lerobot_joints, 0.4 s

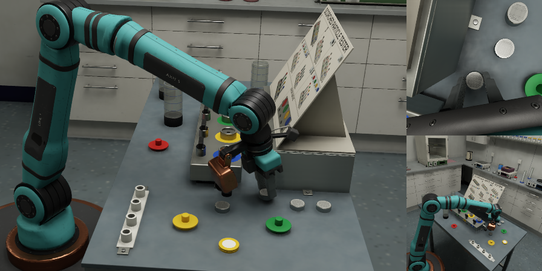R joints -5 11 97 14 65 119, 779 115 27, 12 23 -97, 88 -47 0, 34. Base. Camera 1331 -956 753, -51 74 -44, 81 58 2
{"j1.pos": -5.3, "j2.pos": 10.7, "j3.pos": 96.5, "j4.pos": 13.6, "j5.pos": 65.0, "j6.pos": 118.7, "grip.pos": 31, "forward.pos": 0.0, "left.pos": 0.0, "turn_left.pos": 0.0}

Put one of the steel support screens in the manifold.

{"j1.pos": -5.0, "j2.pos": 6.9, "j3.pos": 93.8, "j4.pos": 13.2, "j5.pos": 71.7, "j6.pos": 118.5, "grip.pos": 23, "forward.pos": 0.0, "left.pos": 0.0, "turn_left.pos": 0.0}
